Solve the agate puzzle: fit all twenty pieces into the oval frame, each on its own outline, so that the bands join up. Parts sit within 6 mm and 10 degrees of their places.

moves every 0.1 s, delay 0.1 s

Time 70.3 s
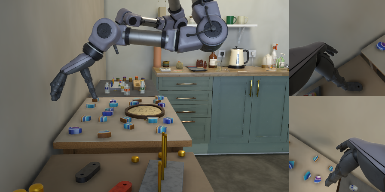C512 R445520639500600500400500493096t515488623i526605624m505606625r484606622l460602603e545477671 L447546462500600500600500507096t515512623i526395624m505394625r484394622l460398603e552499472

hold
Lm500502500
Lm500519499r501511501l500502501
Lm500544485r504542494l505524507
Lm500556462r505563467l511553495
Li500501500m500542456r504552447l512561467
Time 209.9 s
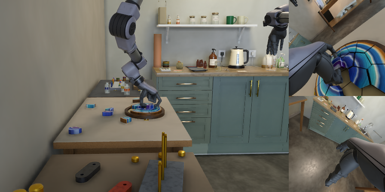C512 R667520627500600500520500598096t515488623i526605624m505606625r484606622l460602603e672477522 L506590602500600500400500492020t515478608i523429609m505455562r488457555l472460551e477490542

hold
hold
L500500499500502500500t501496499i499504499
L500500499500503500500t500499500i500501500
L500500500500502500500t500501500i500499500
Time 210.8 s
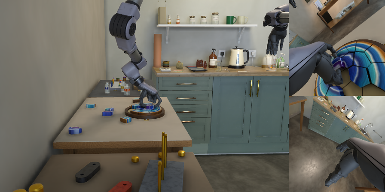C512 R667520627500600500520500598096t515488623i526605624m505606625r484606622l460602603e672477522 L506590602500600500400500495023t514480609i523428609m505455562r488457555l472460551e477490543

Lm500501502r500501502l500501502
Lt501502500m500501506r500502506l500501504
Lm500500507r500502507l500501505
Lm500499507r500502507l500501505
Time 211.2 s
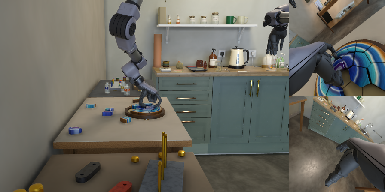C512 R667520627500600500520500598096t515488623i526605624m505606625r484606622l460602603e672477522 L506590602500600500400500495027t515482609i524425609m505457566r488459559l473461553e477490543

L500497500m500500506r500501505l500501504
L500494501500501500500l500501503
L497491508500503500500m500501503r500500502l500500502
L494490518500506500500
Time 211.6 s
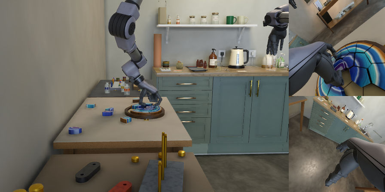C512 R667520627500600500520500598096t515488623i526605624m505606625r484606622l460602603e672477522 L505588603500600500400500496027t515483609i524425609m505456573r489460565l473463558e476490543

L490491531500511500500l500500501
L487494540500515500500
L485497545500516500500
L484499547500517500500
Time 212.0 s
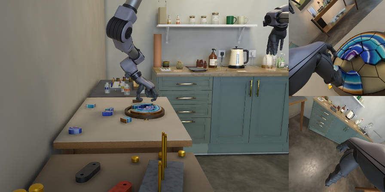C512 R667520627500600500520500598096t515488623i526605624m505606625r484606622l460602603e672477522 L500585617500600500401500514027t515483609i524425609m505457574r489460566l473462559e472493554

L484500549500518500500
L484500548500518500500
L484500547500517501500
L484501548500517501500
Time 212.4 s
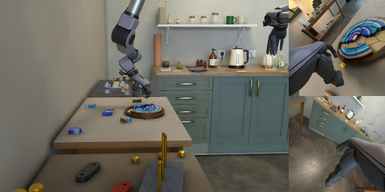C512 R667520627500600500520500598096t515488623i526605624m505606625r484606622l460602603e672477522 L493585637501600500408500540027t515483609i524425609m505457574r489460566l473462560e474498577

L485502546500516501500
L487503540500515501500
L491504528500511500500
L495504518500507500500
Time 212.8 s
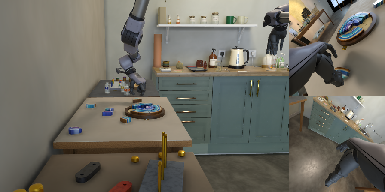C512 R667520627500600500520500598096t515488623i526605624m505606625r484606622l460602603e672477522 L487586656501600500420500560027t515483609i524425609m505457574r489460566l473462560e482499604

L497503508
hold
hold
L500500500
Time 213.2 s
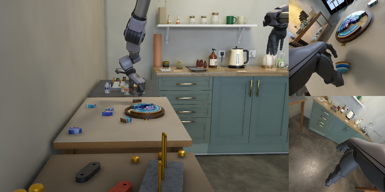C512 R667520627500600500520500598096t515488623i526605624m505606625r484606622l460602603e672477522 L485587659501600500422501563027t515483609i524425609m505457574r489460566l473462560e486497613

hold
hold
L500506500500501500500
L500511500
L501514501
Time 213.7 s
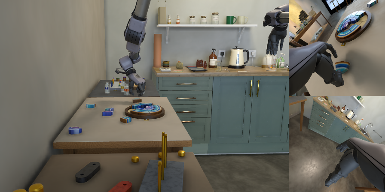C512 R667520627500600500520500598096t515488623i526605624m505606625r484606622l460602603e672477522 L485588659501600500423501564027t515483609i524425609m505457574r489460566l473462560e487496615

L500515500500501501500
L500512501
L500508501t500497500i500501501
L500504500t500494500i499504501
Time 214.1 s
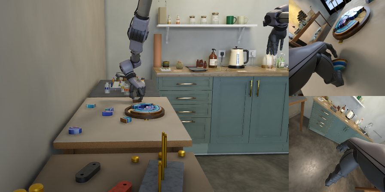C512 R667520627500600500520500598096t515488623i526605624m505606625r484606622l460602603e672477522 L485594659500600500423500564027t515483609i524425609m505457574r489460566l473462560e491494622

L500502499t500494500
Li499505500
Lt500501500i500501500
Lt501500499i500503498m500500499r500500499l500500499
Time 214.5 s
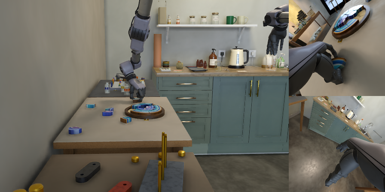C512 R667520627500600500520500598096t515488623i526605624m505606625r484606622l460602603e672477522 L485595659500600500423500564020t515478609i523428610m505457574r489460566l473462560e492493624

Lt501496498i500505497m500500497r500500497l500500497
Lt501493498i500507497
L500498500m500500497r500500497
L500493501t500492498i499508498m500500497r500500497l500500498
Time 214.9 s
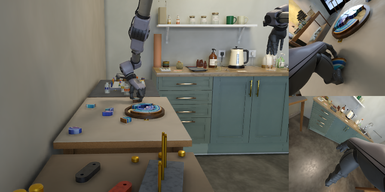C512 R667520627500600500520500598096t515488623i526605624m505606625r484606622l460602603e672477522 L486595659500600500424500564020t516478608i523429609m505457572r489460563l473462557e491493624

L499487500500498500500m500500497l500500498
L498481497500493500500m500500497r500500497l500500498
L498478492500486500500t502491498i500509497m500500497r500499497l500500498
L498480486500476500500m500500497l500499498
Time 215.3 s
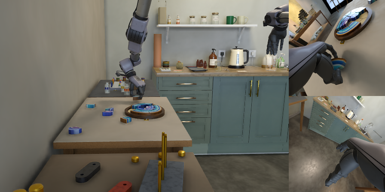C512 R667520627500600500520500598096t515488623i526605624m505606625r484606622l460602603e672477522 L485590659499600500421499561020t514478608i523430610m505457568r489460560l473462555e487496614

L499486482500468499500m500500497r500499498l500499498
L499492480500463499500
L499497480501461499500m500499498r500499498l500499498
L499500480501460499500
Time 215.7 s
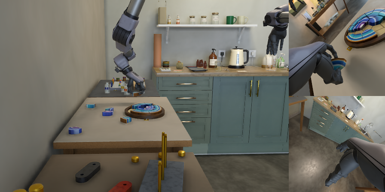C512 R667520627500600500520500598096t515488623i526605624m505606625r484606622l460602603e672477522 L485583651499600500401499513020t515478609i523430610m505457565r488459557l473462553e468495585

L498500480500460499500
L498500479500459499500
L498500479501459500500
L498501479501459500500
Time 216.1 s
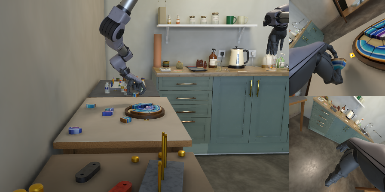C512 R667520627500600500520500598096t515488623i526605624m505606625r484606622l460602603e672477522 L485583643500600499408499462020t515478609i523430610m505456564r488458556l472461551e462491569

L498501480501459500500
L498501480501460500500
L498500480501460501500
L498500481501463501500
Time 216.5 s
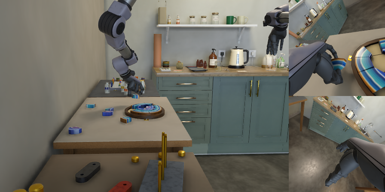C512 R667520627500600500520500598096t515488623i526605624m505606625r484606622l460602603e672477522 L484583633500600499452499412020t515478609i523430610m505456564r488458556l472461551e470488545

L499500484501467501500
L499501485501469501500
L500501485501470501500
L501501484501470500500
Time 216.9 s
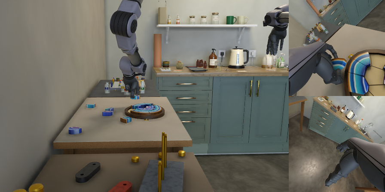C512 R667520627500600500520500598096t515488623i526605624m505606625r484606622l460602603e672477522 L483583626500600499500499400020t515478609i523430610m505456564r488458556l472461551e482488535

L500501483501468500500
L499501481500463500500
L499500480500460500500
L499500480500460500500
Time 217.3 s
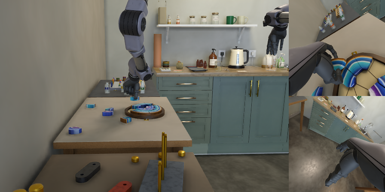C512 R667520627500600500520500598096t515488623i526605624m505606625r484606622l460602603e672477522 L483583619500600499543499410020t515478609i523430610m505456564r488458556l472461551e489487532

L499500480500460500500
L499500480500459500500
L499500480500460501500
L499500480499461501500
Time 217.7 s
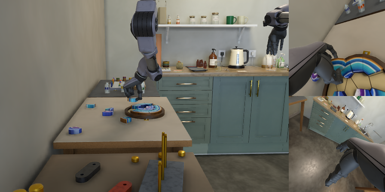C512 R667520627500600500520500598096t515488623i526605624m505606625r484606622l460602603e672477522 L483583609501600500590500457020t515478609i523430610m505456564r488458556l472461551e504490531

L499501480499460500500
L499501480500460499500
L499501480499460500500
L499502480499461500500
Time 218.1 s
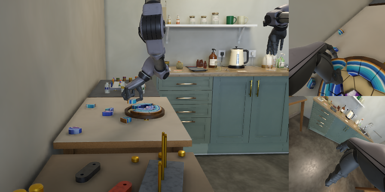C512 R667520627500600500520500598096t515488623i526605624m505606625r484606622l460602603e672477522 L482583601500600501600500509020t515478609i523430610m505456564r488458556l472461551e508492533

L500503482499463499500
L500505482499465499500
L499507487499472500500
L500509491499481500500
